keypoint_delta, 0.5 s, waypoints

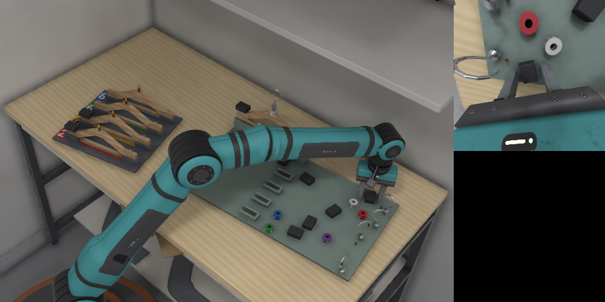R 473 1350 1217, 0 100 0, -98 0 22, 47. Camera 1376, 2 69 72, 100 -3 0

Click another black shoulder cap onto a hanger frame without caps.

R500503500461501508539501490
